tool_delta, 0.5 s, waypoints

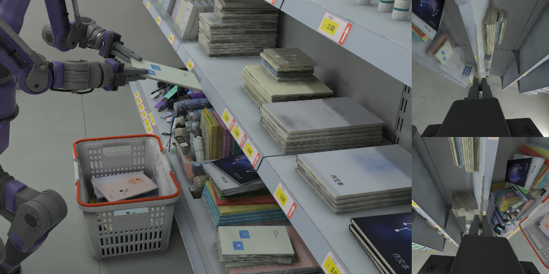R -165 500 1445, 63 22 74, -29 96 -3, 7. L -194 493 1546, 78 23 -58, 30 -95 2, 7. Camera 1040, 1 43 90, 100 -3 0

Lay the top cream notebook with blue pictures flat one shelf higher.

R487476657512495485494 L657516503484505509493
